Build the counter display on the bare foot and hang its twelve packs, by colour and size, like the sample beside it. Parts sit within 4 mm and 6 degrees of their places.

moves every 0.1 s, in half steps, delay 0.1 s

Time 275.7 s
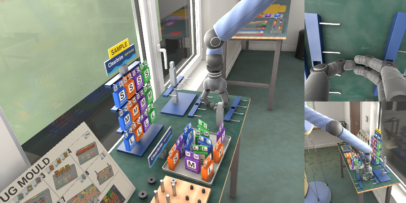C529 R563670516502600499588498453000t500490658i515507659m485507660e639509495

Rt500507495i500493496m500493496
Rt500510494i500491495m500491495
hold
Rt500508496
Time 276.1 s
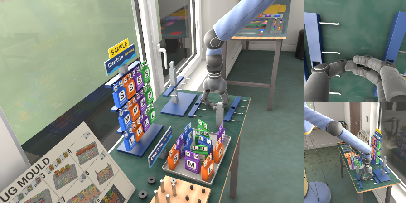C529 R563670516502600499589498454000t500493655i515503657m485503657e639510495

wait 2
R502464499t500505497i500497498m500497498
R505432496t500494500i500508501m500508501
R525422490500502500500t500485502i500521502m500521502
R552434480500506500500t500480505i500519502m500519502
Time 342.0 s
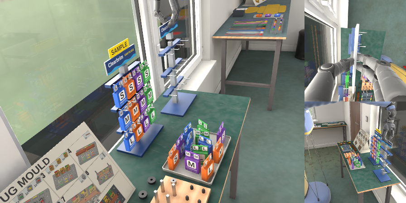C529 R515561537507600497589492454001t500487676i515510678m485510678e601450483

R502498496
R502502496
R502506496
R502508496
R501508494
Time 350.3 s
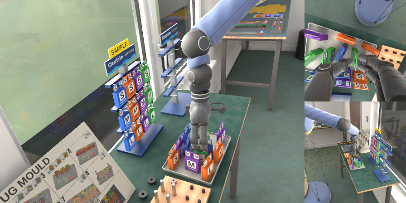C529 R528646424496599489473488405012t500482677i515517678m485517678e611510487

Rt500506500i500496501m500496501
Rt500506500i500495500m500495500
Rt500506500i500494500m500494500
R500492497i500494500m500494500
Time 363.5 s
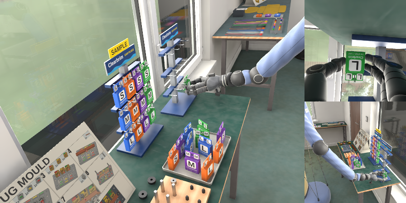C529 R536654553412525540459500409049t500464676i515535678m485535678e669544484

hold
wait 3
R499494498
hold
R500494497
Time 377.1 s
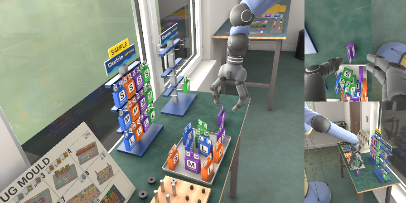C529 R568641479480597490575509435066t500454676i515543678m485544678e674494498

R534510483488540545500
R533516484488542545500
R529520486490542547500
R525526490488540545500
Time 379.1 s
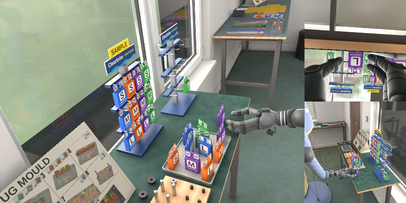C529 R575662477413521544455500411068t500454676i515544678m485545678e695553474

hold
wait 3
R499496498
hold
hold
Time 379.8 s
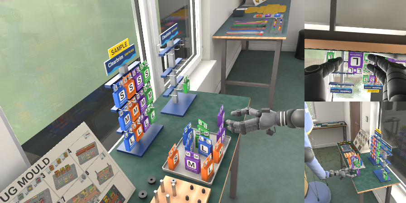C529 R574662477413521544455500411068t500454676i515544678m485545678e695553474

hold
R480496507500496500500
R462496515500492500500
R457498519e474496509
R466498515e476498508
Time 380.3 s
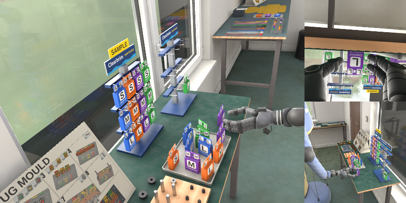C529 R570662479412521542457500410068t500454676i515544678m485545678e693553475

R479496508
hold
hold
Rt500504500i500496500m500496500
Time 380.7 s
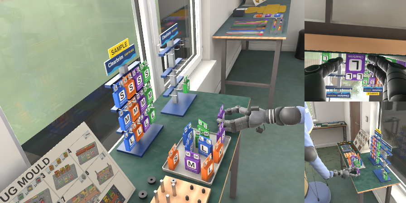C529 R565662481411521541458500409068t500454676i515544678m485545678e690553476

Rt500505500i500495500m500495500
Ri500495500m500495500
Rt500505500i500495500m500495500
Rt500505500i500495500m500495500
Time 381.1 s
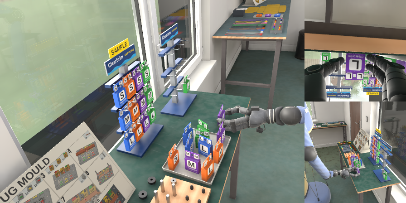C529 R565662481411521541458500409060t500458676i515540678m485541678e690553476

Ri500495500m500495500
Rt500505500i500495500m500495500
Rt500499500i500500499m500495500
Rt500501500i500499500m500499500
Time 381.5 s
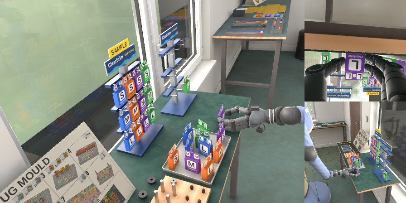C529 R565662481411521541458500409051t500462676i515536678m485536678e690553476

Rt500505499i500497499m500498499
Rt500509498i500494499m500496499
Rm500495499
R499494498t500508498i500493499m500494499
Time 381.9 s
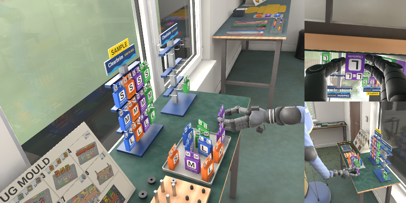C529 R565662481411521541458500409050t500463676i515535678m485535678e690553476

R492480513498500497500
R483466535497502492500t500507499
R470468561493504487500
R460476578490506483500e495440534
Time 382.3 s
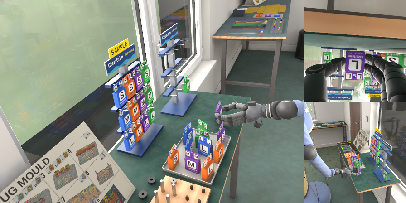C529 R562658487413525542457500410049t500463676i515535678m485535678e691548478

R456480586489506478500e490438534
R456480589489508478500e489442530
R458480589489508478500e486446528
R457478588489506478500e482450526
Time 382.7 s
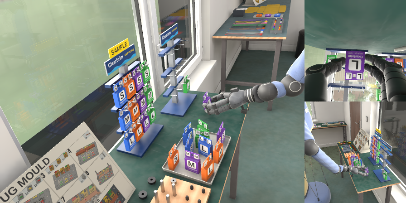C529 R553655506420540544451500413049t500463676i515535678m485535678e689537485

R457478588489506478500e475458523
R458480585488506479500e468462521
R466482572490506483500e466470517
R473484554492506486500e469482512
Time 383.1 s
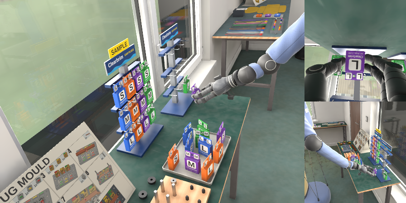C529 R544652526429554544447500415049t500463676i515535678m485535678e684527489

R486490528496504491500
R497494507
hold
hold
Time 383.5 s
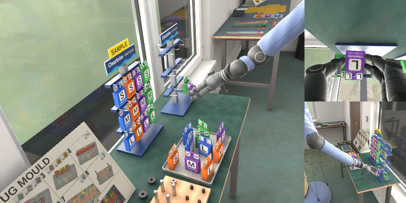C529 R541651532433559544446501416049t500463676i515535678m485535678e681524491

hold
hold
hold
R485492503500496503500
R473490510499494506500
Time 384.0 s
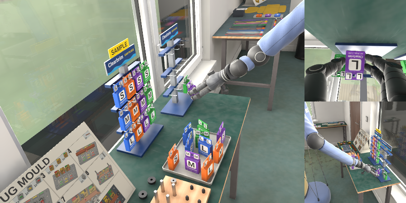C529 R541651532432559544446501416049t500463676i515535678m485535678e680524491

R473496510501496509500
R477504506507498513500
R485508506510500517500
R489508505514500519500
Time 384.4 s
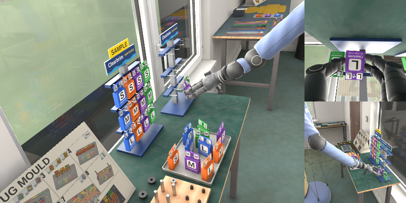C529 R535652534427553543448499414049t500463676i515535678m485535678e677527490

R493502500509500513500
R499498498
hold
R500498497501500502500
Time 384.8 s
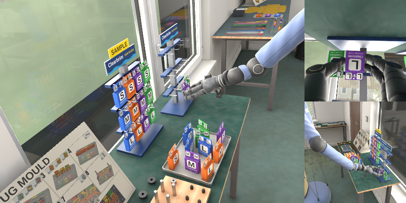C529 R533653535423545546448499414049t500463676i515535678m485535678e675533488

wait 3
Rt500504499i500497499m500497499
Rt500501500i500499500m500499500
Rt500498500i500502500m500502500
Rt500497500i500503500m500503500
Rt500496500i500504500m500504500
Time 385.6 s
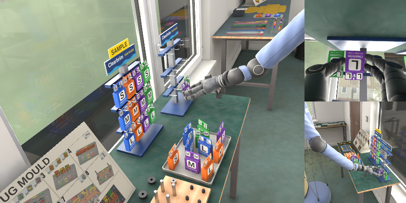C529 R533653535423544546448499414051t500462677i515536678m485536678e675534488

Rm500504500
Ri500503500
Rm500502500
R511496492
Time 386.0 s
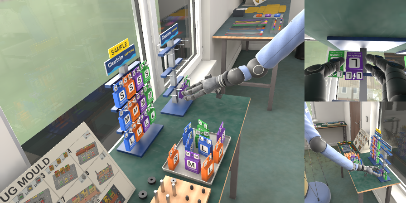C529 R533653535423544546448499414059t500458677i515539678m485540678e675534488

R530496481
R536492479503496498500t500508500i500492500m500492500e521488502
R523486488506492498500t500512500i500488500m500488500
R506482498509490499500t500512500i500488500m500488500
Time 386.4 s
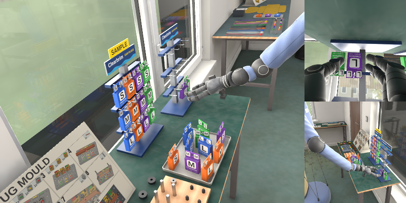C529 R539653532423545545449500414057t500459677i515539678m485539678e679532488

R502484499509490499500t500512500i500488500m500488500
R501480502508490497500t500512500i500488500m500488500
R501480502509490496500t500503499i500498499m500498499
R500478500510488497500t500502500i500498500m500498500
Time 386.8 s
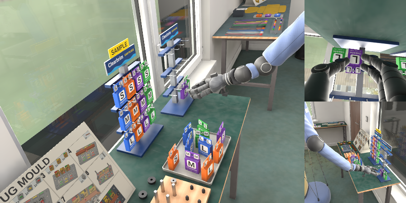C529 R539649533420543542456506411026t500475677i515524678m485524678e681529489

R500480500509488499500t500501500i500499500m500499500
R501482502508490497500t500505499i500496500m500496500
R500482503508490497500t500501500i500500501m500499500
R492484503508490497500t500502500i500498500m500498500
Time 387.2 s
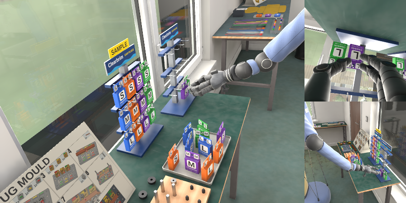C529 R539646533418543539463513408020t500478676i515521678m485521678e682526490

R487488507i500498500m500498500
R483492507503498500500m500499500
R482496506m500499500
R480496507t500502500i500498500m500499500
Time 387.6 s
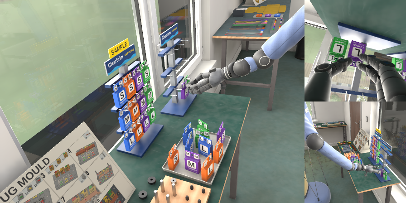C529 R537644535417542536468517407016t500480676i515519678m485519678e681525491

R481496508t500500501i500499500
R486496505t500499500
Rt500499500i500501500
R499496498
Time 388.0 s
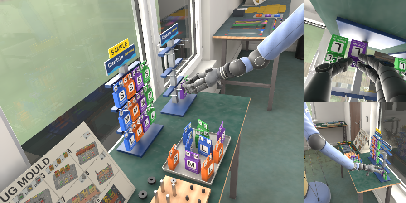C529 R533644537417542536468517407015t500481677i515518678m485518678e677527491

Re491498501
hold
hold
hold
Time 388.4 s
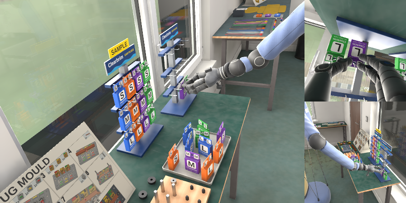C529 R533644537417542536468517407016t500480676i515519678m485518678e677526491

hold
hold
hold
hold
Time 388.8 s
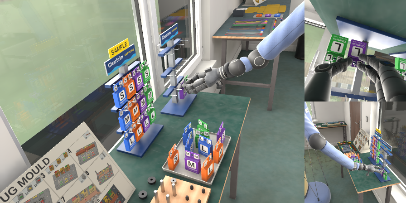C529 R533644537417542536468517407016t500480676i515519678m485518678e677526491

hold
R497496500
R496496501
hold
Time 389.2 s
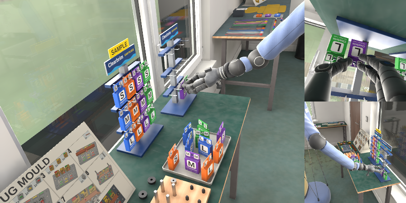C529 R532644537417542536468517407016t500480676i515519678m485518678e676526491

hold
hold
hold
hold
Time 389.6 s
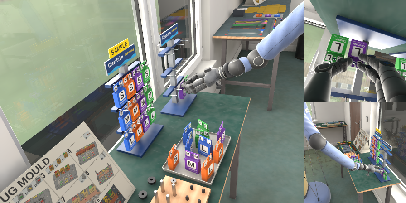C529 R532644537417542536468517407016t500480676i515519678m485518678e676526491

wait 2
R529496482t500496500i500504500m500504500
R555494460499500498500t500499500i500501500m500501500
R550484436491504491500
R524474414484508485500i500498500e535458507
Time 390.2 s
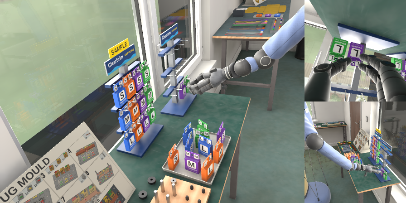C529 R540644532418544536468516407020t500478676i515521678m485520678e682525491

R501468403479510478500t500501500e515454511
R489466399475512476500e505458511
R487468396474512474500e491464511
R489470397473512473500
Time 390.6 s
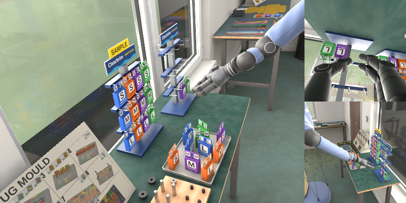C529 R541638511429561535461507408017t500479676i515519678m485519678e687516493

R489472397473512473500
R488476395473510473500
R487478396473510473500
R487480396473512473500e421488513
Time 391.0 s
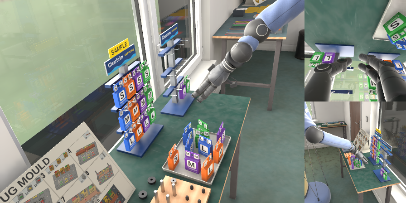C529 R539634489445579527454498411017t500479676i515519678m485519678e682511495

R489484397475514472500e411488513
R488484395475512472500e401494507
R488486395475512472500e396496503
R489490397475514472500
